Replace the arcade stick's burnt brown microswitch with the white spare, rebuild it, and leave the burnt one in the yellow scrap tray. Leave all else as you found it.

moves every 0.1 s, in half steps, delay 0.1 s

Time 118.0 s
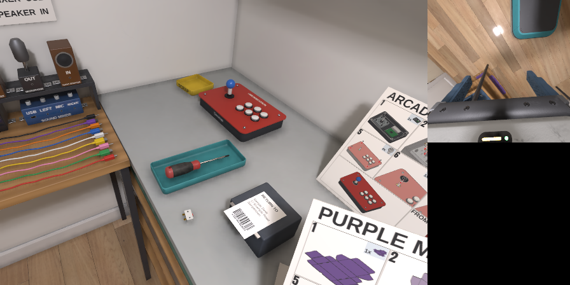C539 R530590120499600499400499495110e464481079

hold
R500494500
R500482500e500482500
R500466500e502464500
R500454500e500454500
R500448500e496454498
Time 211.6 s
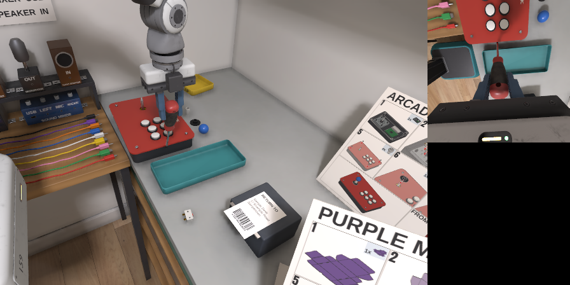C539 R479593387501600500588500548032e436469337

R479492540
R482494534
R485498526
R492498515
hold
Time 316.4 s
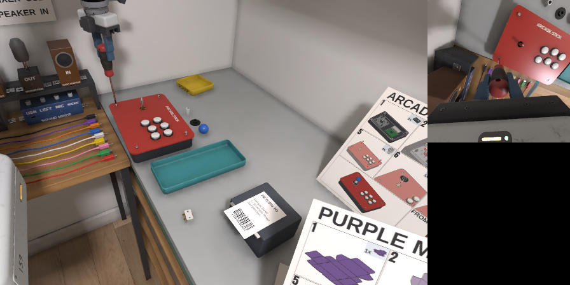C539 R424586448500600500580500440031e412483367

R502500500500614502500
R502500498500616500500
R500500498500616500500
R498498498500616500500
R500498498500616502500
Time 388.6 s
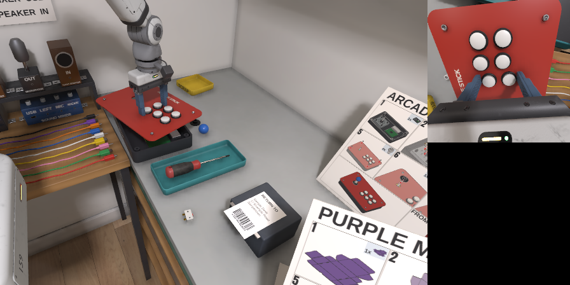C539 R461613423500600500432499426071e434487364

R520498482498434500500
R520498484500434500500
R520498482500432500500
R520498482500432500500
R520498482500434498500
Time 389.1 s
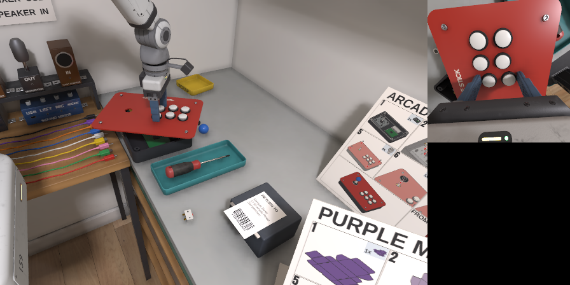C539 R468614418500600500496500400071e438486362

R518498484500440500500
R511498489500458500500
R507502495500478500500
R505518495500484500500
R505536495500484500500
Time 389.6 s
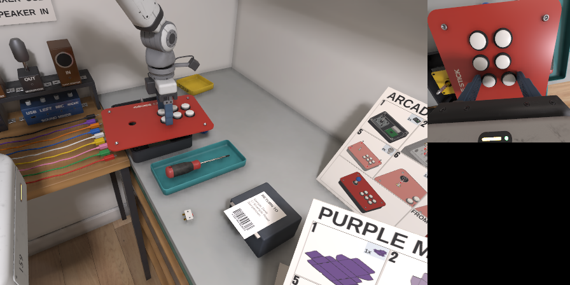C539 R472614414500600500541500409071e440486360

R502552496500490500500
R502556500
R500544500
R500526500
R498508500
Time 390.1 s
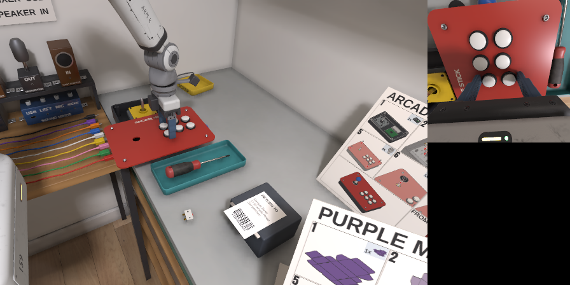C539 R472626414500600500548500412071e443493365

R498502498500498500515
hold
hold
hold
hold
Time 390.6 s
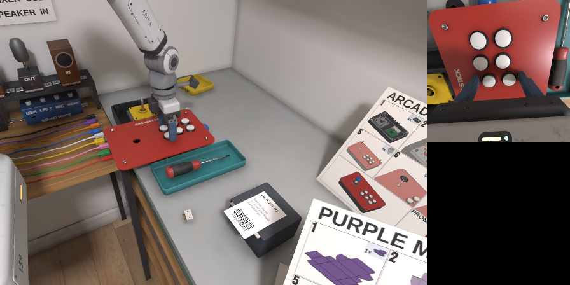C539 R472628414500600500548500412083e444494366

hold
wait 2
R498478502
R498458504500500500460
R493454509
R484462518
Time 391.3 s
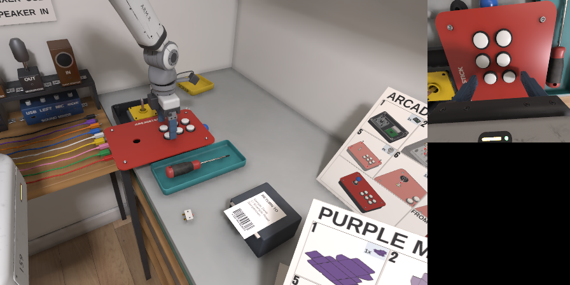C539 R472624414500600500548500412086e442492364

R467468542
R450470565
R436472579
R432472585
R432468585
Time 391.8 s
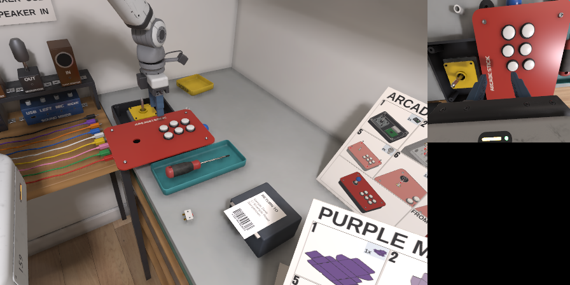C539 R462615427500600500548499412046e434490367

R436470581
R453482559
R472496535502500502500
R488506517
R493514509
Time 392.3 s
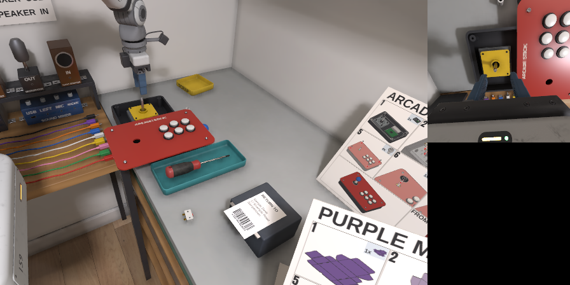C539 R448609445500600500548500412046e426494374

R497524506
R500532502
R500522498
hold
R500498500
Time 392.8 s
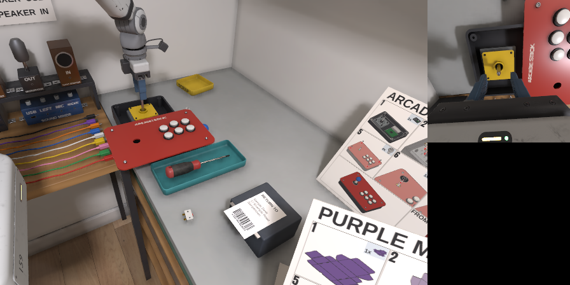C539 R447615446500600500548500412046e426498376

R500500500
R500506500
R500528498
R500552498
R500564500
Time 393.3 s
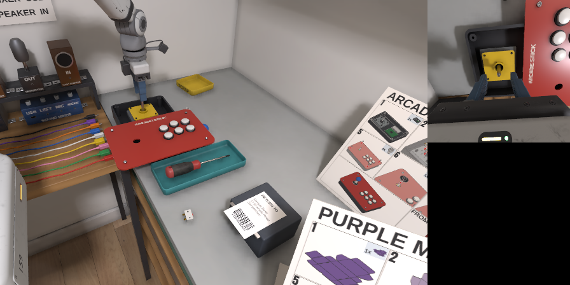C539 R447618446500600500548500412046e426499377

R500558502
R500540500
R500522498
hold
hold
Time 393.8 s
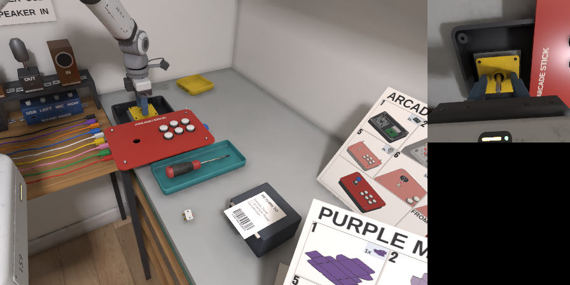C539 R447630446500600500548500412046e428507381

R500500500500500500460
R500500500500500500460
R500500500500500500460
R500498500500500500464
hold
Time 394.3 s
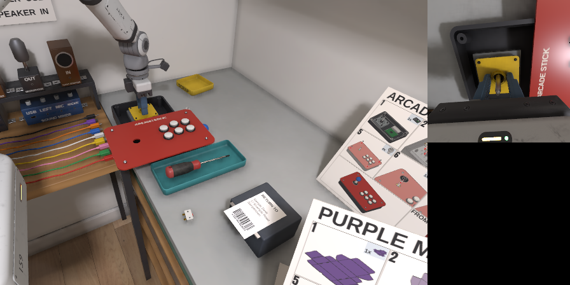C539 R447631446500600500548500412030e428507381

hold
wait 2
R500492500
R500480500
R500460500
R500444498
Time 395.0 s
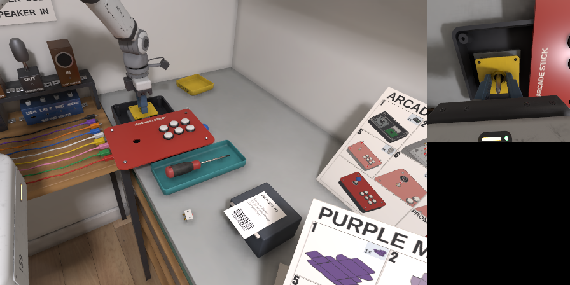C539 R447629446500600500548500412029e428506381

R498438498
R500440500
R500450498
R501462494
R501474490
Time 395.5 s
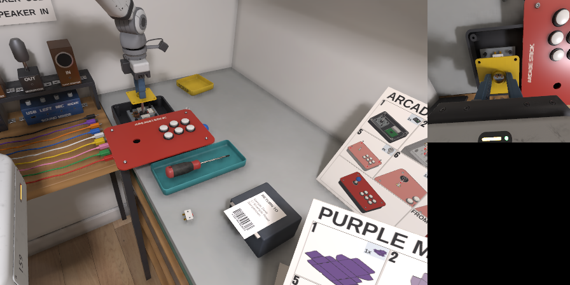C539 R447614446500600500548500412029e426497376

R502486484
R504498464
R507508442
R512516417
R514524395
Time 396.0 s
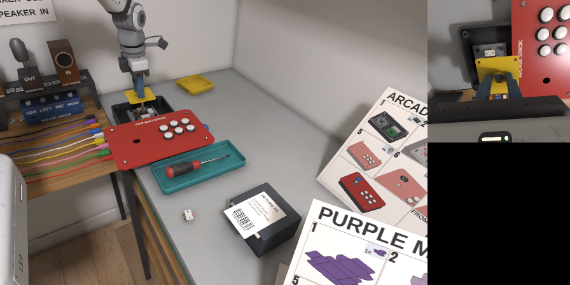C539 R448611438500600500548500412029e426491371

R515526385
R515526389
R512524413
R507524442
R503530470
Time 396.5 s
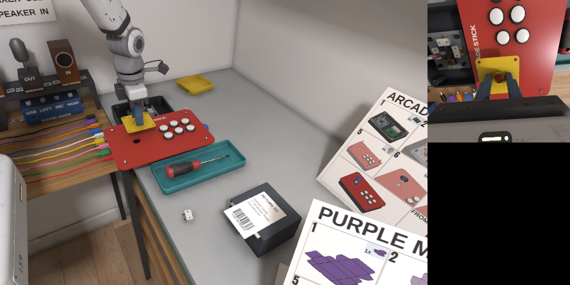C539 R452618410499600501548501412029e431483361

R501536488
R500536496
R500530498
R500518500
R500506500500500498517
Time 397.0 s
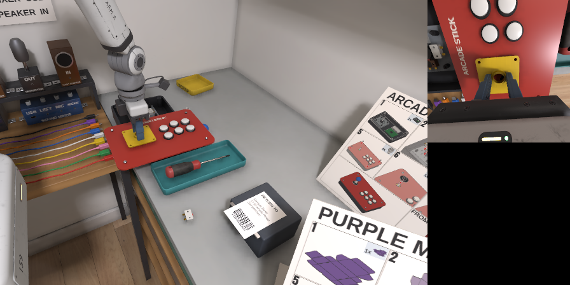C539 R452627406499600500548500412029e433487364

hold
hold
hold
hold
hold
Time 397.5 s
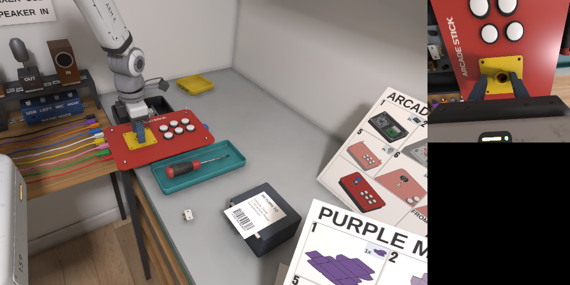C539 R452627406500600500548500412046e433487364

R500480502
R498462504500500502489
R495458511
R493466523
R486472549
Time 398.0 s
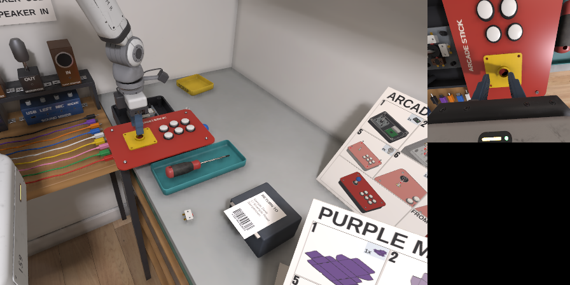C539 R452621407500600500548500412036e432484362

R477472574
R471470589
R471470597
R470470601
R471472595
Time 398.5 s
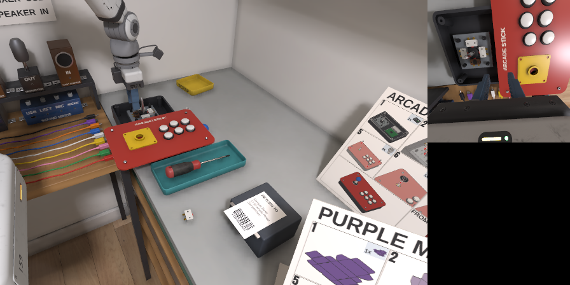C539 R445613430500600500548500412035e426486367

R478484566
R488496533
R496506514
R497512508
R498524504
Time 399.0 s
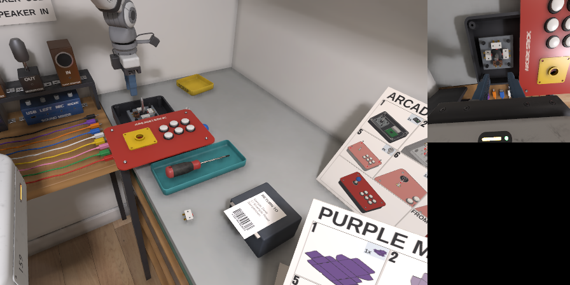C539 R441611442500600500548500412035e423492373

R500530502
R502522500
hold
hold
hold
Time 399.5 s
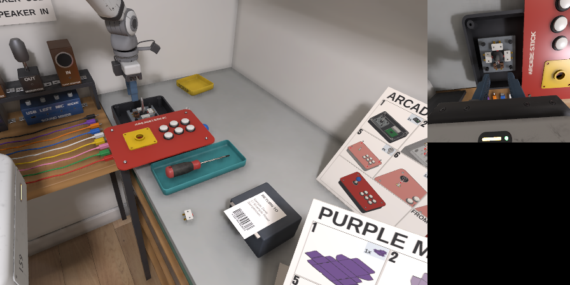C539 R441616443500600500548500412035e423495375

R500522500
R500546498
R500560500
R500558500
R498550500
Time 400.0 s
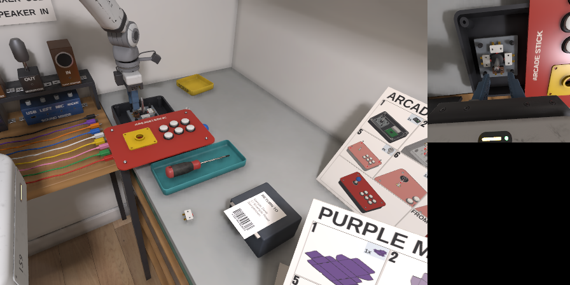C539 R441624443500600500548500412035e424500378

R500538500
R500526500
R500516500
hold
hold
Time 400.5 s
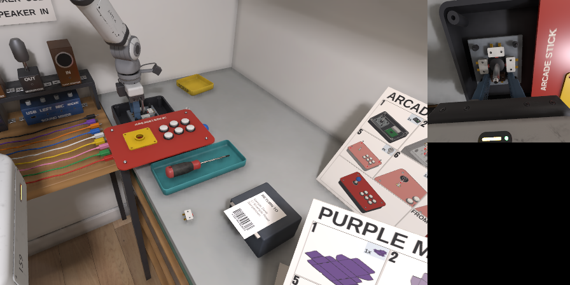C539 R441633443500600500548500412035e425506381

R500498498500502500465
hold
R500500500
hold
hold
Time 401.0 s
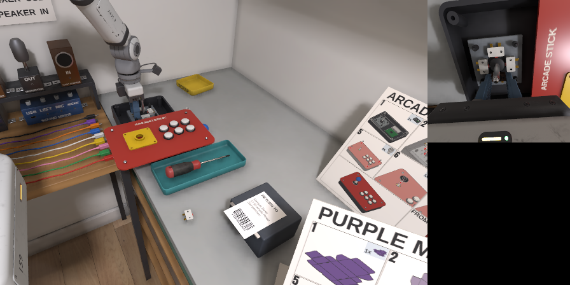C539 R441633443500600500548500412027e425506381

hold
R500492500
R500484500
R500466500
R500450498
R500440500
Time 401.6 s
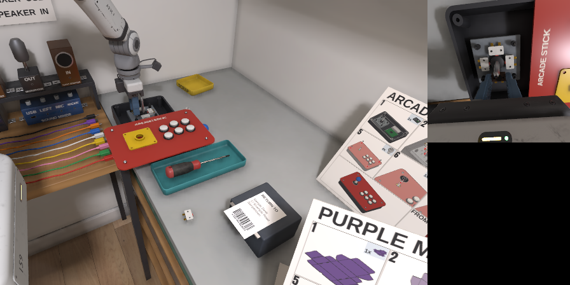C539 R441628443500600500548500412027e425503380

R500438500
R500440500
R498448498
R498470498
hold
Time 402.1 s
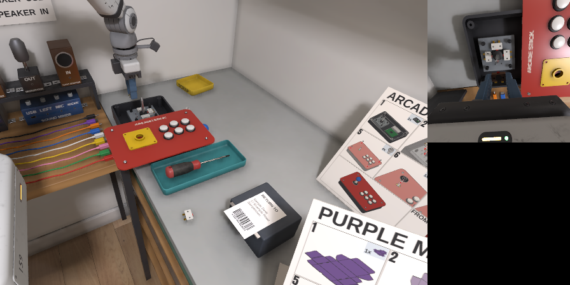C539 R441613442500600500548500412027e423494374

hold
hold
B506500500
B515500500
B524500500
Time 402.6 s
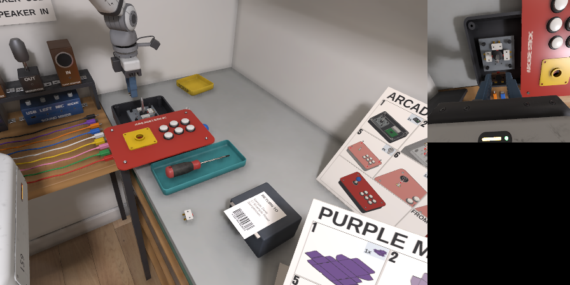C539 R442612443500600500548500412027e424493374

B533500500
B539500499
B541500499
B541500499
R500498500 B539500499
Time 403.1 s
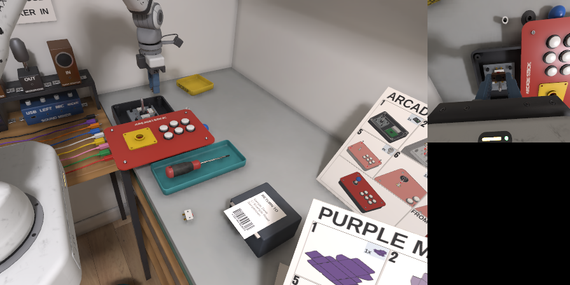C539 R460613453500600500548500412027e439493383

B532500499
B523500499
B513500499
hold
hold
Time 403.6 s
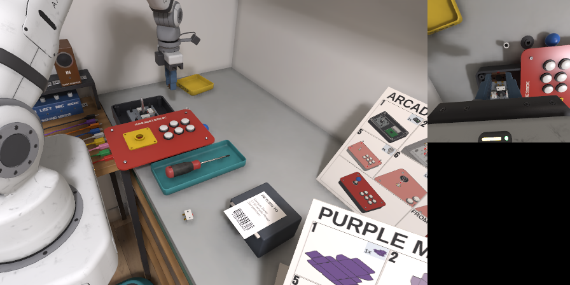C539 R471613459500600500548500412027e452494390

R500496500 B500500500
R502486502500504500500
R502474504500508500500
R501474508502512500500
R504482515504520500500
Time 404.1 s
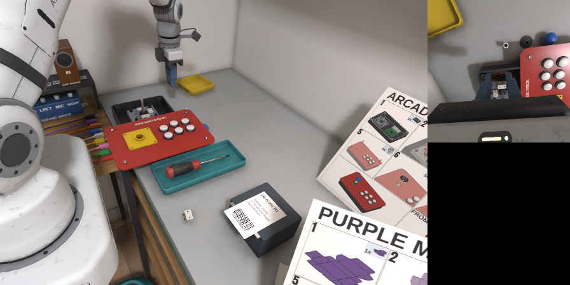C539 R471609459500600500544500410027e452492389

R509496527506536499500
R513506540508554499500
R518514554510574501500
R522518567514592504500
R524520573515600506500
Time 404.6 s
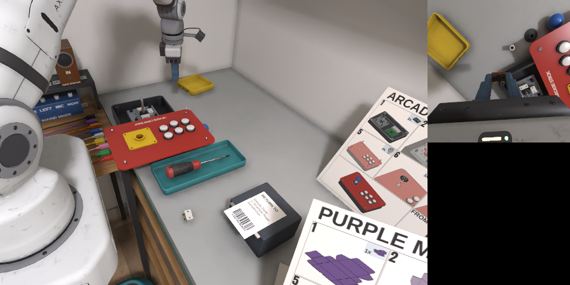C539 R474609468501600506505506400027e453496392

R524520573517600508500
R524520573519600510500
R524518573521600512500
R524518573520598516500
R524520571520598518500
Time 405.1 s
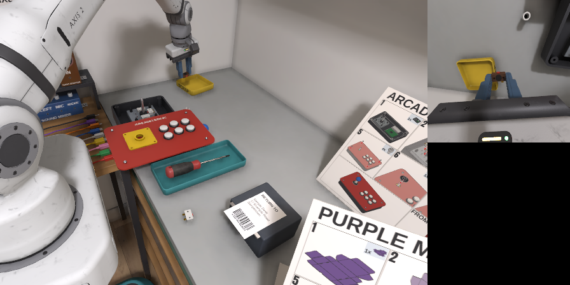C539 R481615490505598520417515446027e456510399

R524520571520596520500
R522520567520590520500
R517522548516568516500
R511524529511542511500
R504530515507520507500
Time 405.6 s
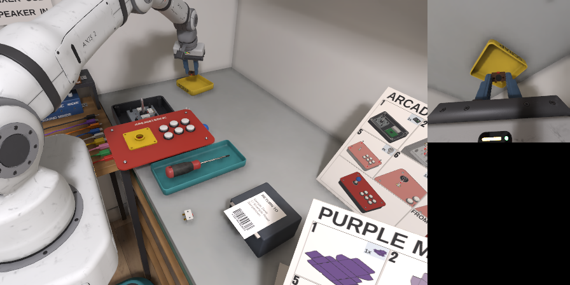C539 R486621505508595529402504517027e458527406

R501538506504508502500
R502526502
hold
hold
hold
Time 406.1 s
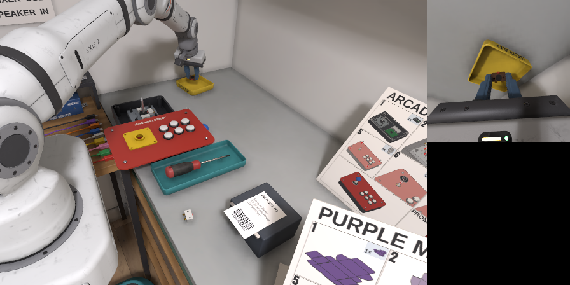C539 R487627507509595531404500527027e458533407

R500532500
R500558500
R500556500
R500530502
R498512500
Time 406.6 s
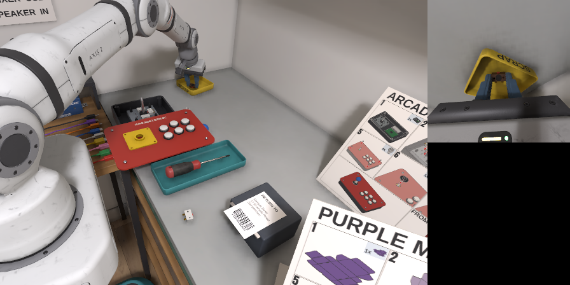C539 R487637507509595531404500526027e459540408

R498504500500500500510
R500502500500500500509
hold
hold
hold
hold
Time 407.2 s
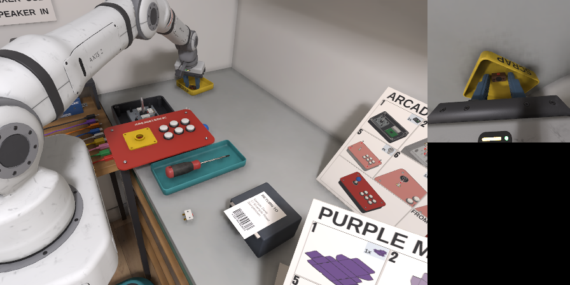C539 R487638507509595531404500526036e459541408

hold
hold
R500452500
R500414498
R498430498
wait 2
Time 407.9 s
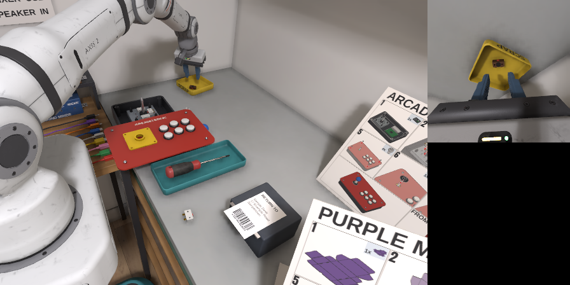C539 R487626507509594532404500526036e458532407

hold
R500496498
hold
hold
R500498500
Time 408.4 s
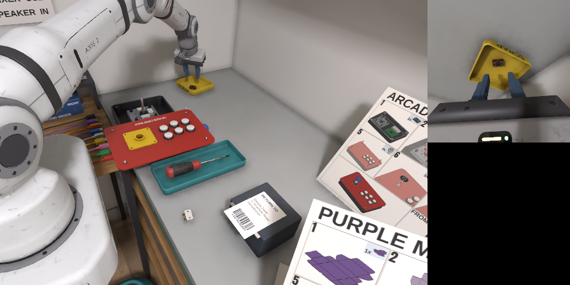C539 R487626507509595531404500526036e458532407

hold
hold
hold
B497500500
B487500500
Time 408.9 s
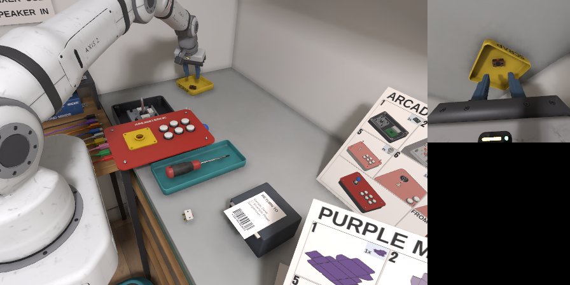C539 R487626507509595531404500526036e458532407

B473500500
B462500500
B455500500
B452500500
B453500500
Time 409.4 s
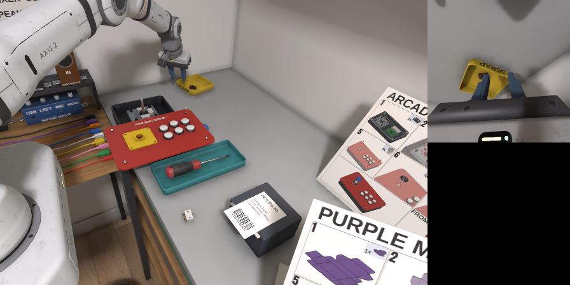C539 R471626499509595531404500526036e445532399

B459500500
B469500500
B482500500
hold
hold
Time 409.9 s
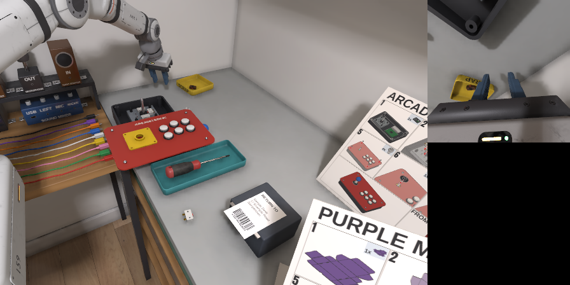C539 R457626491509594532404500526036e429532391

hold
hold
hold
hold
R500484496
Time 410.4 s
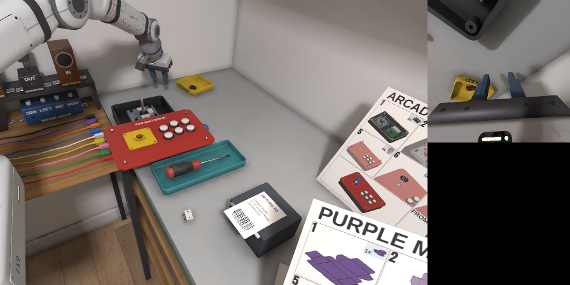C539 R457626491509595531404500526036e428532390

R503470492500502500500
R508468485500504502500
R513478471498506504500
R527488443498510504500
R538494414495516505500
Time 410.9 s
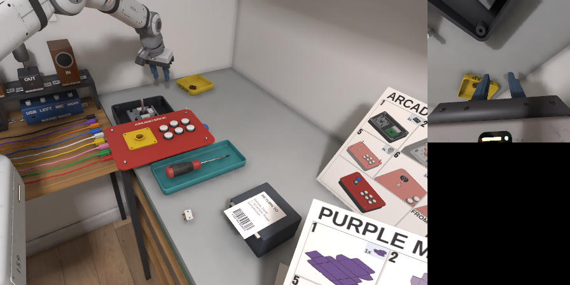C539 R459620486508595530405499530036e429525388

R543496392495520507500
R546500385493522509500
R544500382493524509500
R544500382493524509500
R542500380493524509500
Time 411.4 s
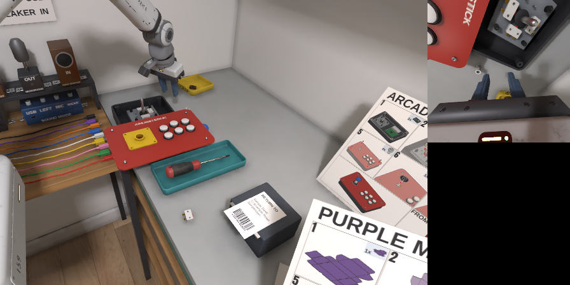C539 R471620457507597525413494548036e436506377

R540500380491522507500
R536500379491522507500
R534500377491524507500
R534500377493524505500
R533500377493524505500
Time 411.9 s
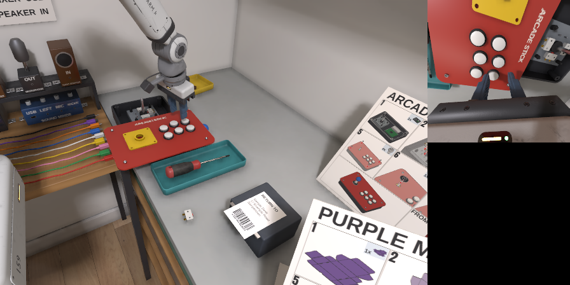C539 R480620427505598518424492565036e444493363

R528500378491524507500
R527500376491524507500
R527500376491524505500
R525500376492524503500
R521500376492524503500
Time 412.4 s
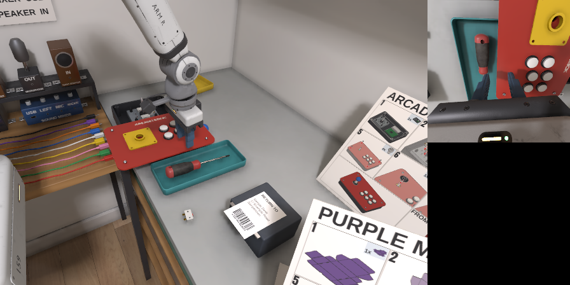C539 R488619390502599510443493582036e450484349

R519500375492524503500
R517500373491524505500
R516500377492522503500
R513500389492520503500
R509504406492518501500
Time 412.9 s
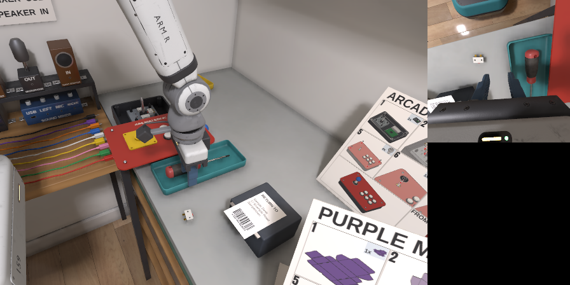C539 R493619357501600503462497593036e456478333

R507512438494512501500
R504522468496506500500
R501534488498502500500
R500538496
R502526498
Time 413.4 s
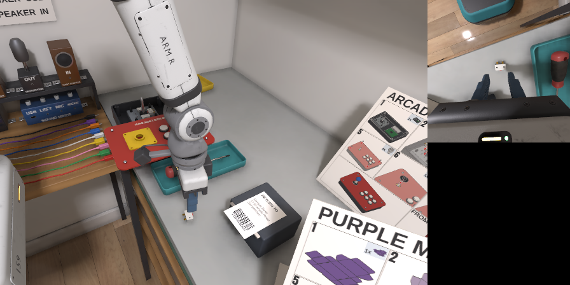C539 R493625345500600500470500595036e461479328

hold
hold
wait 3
R498500500
hold
hold
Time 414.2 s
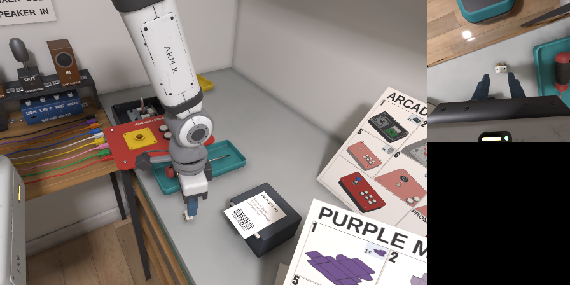C539 R494627345500600500470500595036e463482329

hold
R495506505
R493516509500498500500
R495534505
R500546502
R500544500
R500532500
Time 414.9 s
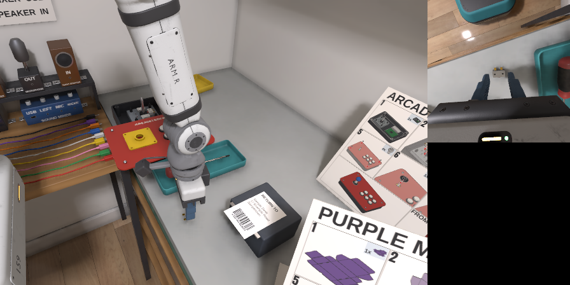C539 R493634346500600500469500595036e467487332

R500520500
R500512500
hold
hold
R498500498500500500464
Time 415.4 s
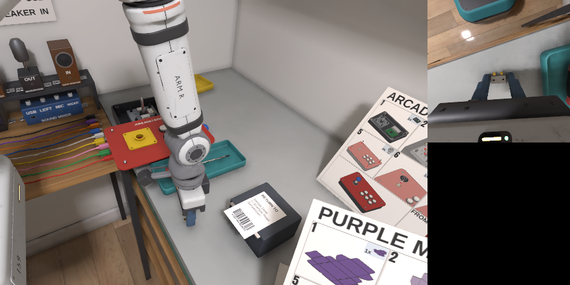C539 R493639347500600500469500595036e470491334

hold
R500500500
hold
hold
hold
